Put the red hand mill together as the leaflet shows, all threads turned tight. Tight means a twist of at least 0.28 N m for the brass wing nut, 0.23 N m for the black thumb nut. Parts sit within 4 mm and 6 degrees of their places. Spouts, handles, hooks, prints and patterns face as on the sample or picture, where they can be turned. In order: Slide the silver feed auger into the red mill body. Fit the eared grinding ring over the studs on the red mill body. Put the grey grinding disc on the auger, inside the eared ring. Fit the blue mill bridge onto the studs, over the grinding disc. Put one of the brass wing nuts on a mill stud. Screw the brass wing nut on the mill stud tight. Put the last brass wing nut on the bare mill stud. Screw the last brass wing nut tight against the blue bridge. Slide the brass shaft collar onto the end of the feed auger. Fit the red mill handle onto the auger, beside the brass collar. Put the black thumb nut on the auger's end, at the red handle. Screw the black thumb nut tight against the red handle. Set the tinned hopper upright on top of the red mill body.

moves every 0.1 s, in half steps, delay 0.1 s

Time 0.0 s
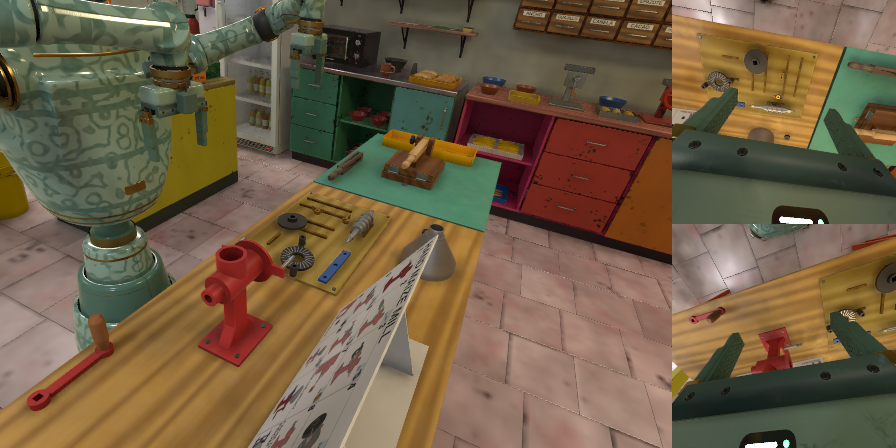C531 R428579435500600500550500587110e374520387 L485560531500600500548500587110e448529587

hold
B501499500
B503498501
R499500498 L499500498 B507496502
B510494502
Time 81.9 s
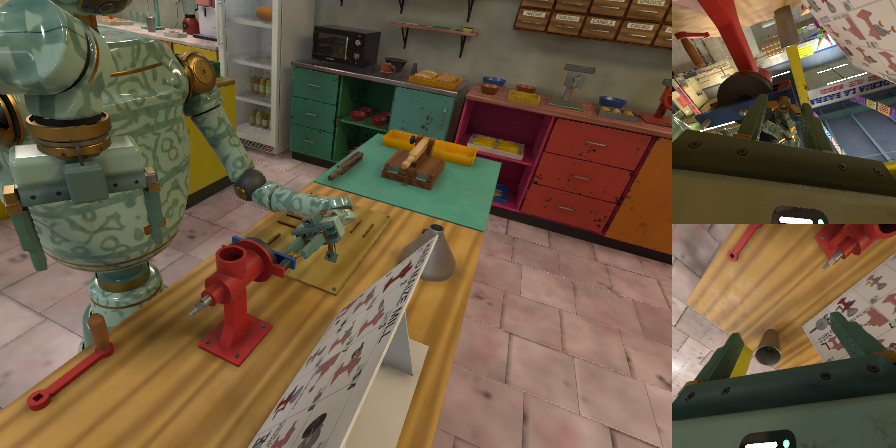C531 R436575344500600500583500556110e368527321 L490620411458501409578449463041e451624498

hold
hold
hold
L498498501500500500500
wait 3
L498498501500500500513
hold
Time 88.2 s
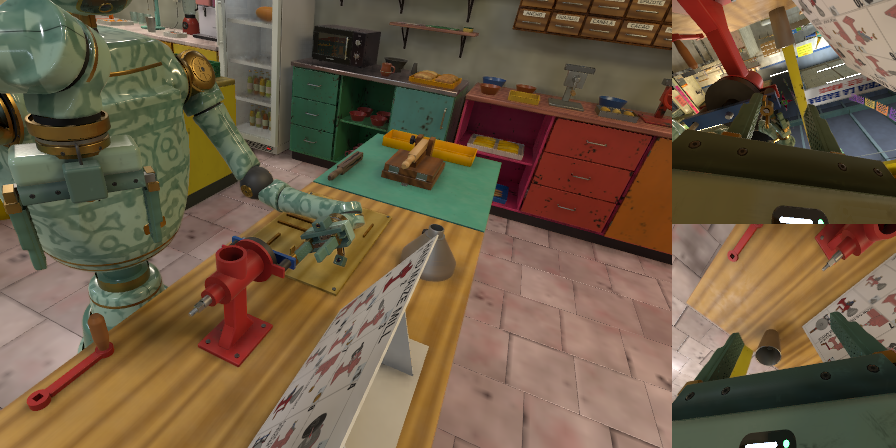C531 R436575344500600500583500556110e368527321 L496621408457500409578450463054e457620494

L509498496
L509494496
L511492495
L511492495
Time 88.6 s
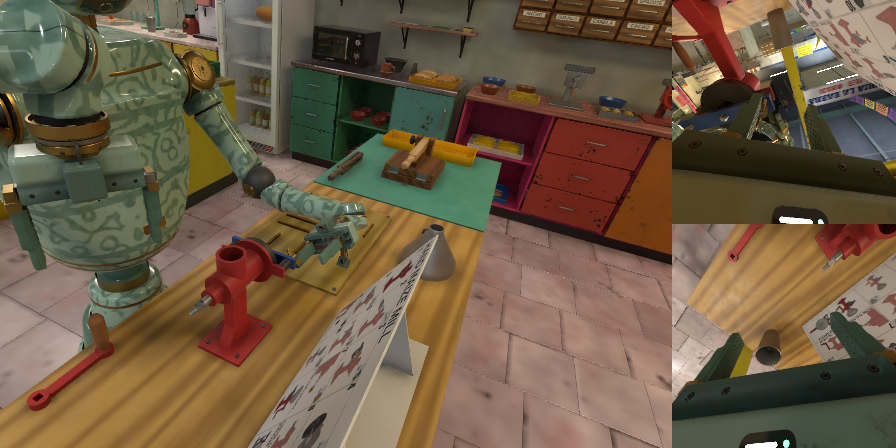C531 R436575344500600500583500556110e368527321 L498621407457500410578450463054e459619492

L509490496
L505488497
L503488498
L502488499
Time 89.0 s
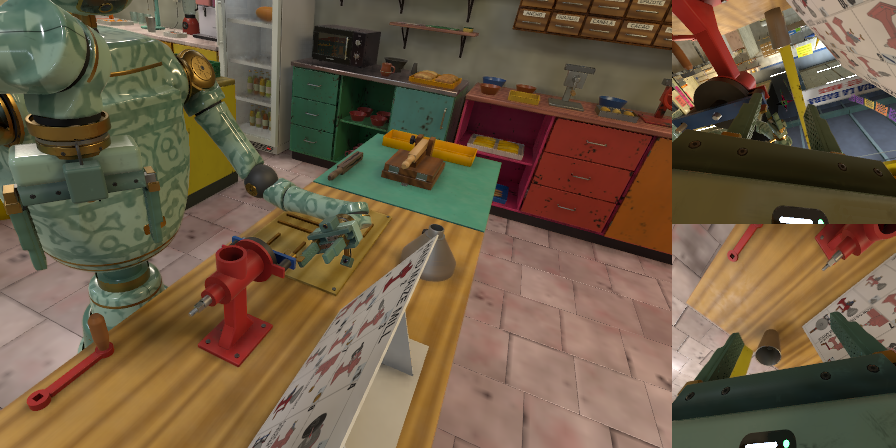C531 R436575344500600500583500556110e368527321 L500619407458500409578450463054e460618492

L502486499
L502486499
L500486500
L497488502
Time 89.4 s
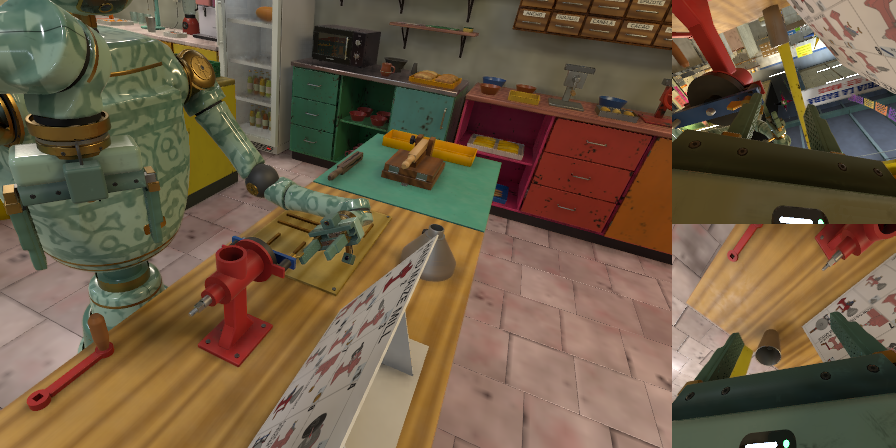C531 R436575344500600500583500556110e368527321 L500617406458500409578450463054e460617492

L495488503
L495486503
L495484503
L500506500500500500500
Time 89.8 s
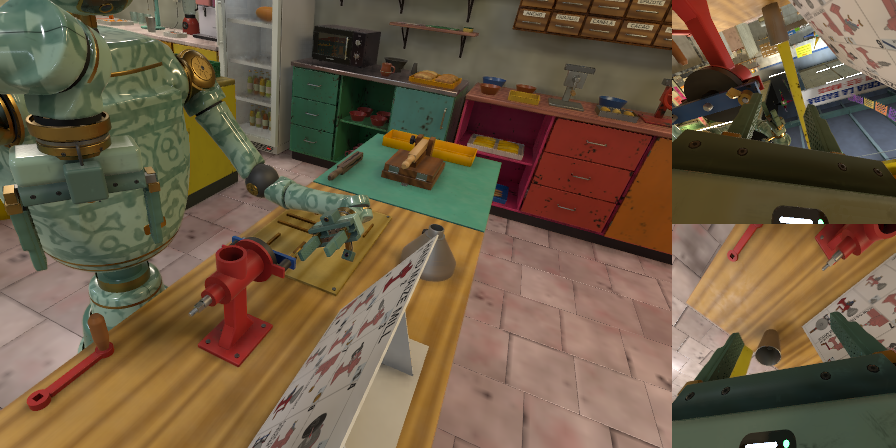C531 R436575344500600500583500556110e368527321 L500614406458500409578449464054e460618493

hold
L500504500
hold
hold
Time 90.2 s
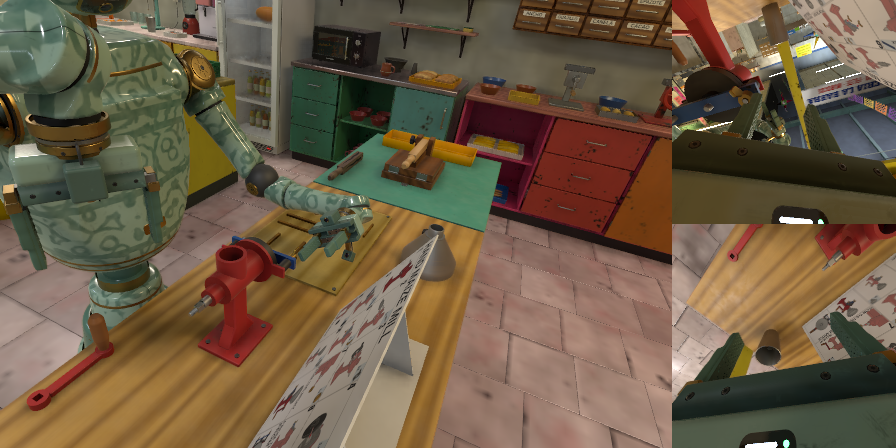C531 R436575344500600500583500556110e368527321 L500615406458500409578449464054e460617492

hold
L506500513
L502502525500500500482
L468516535
L434530538502500506500
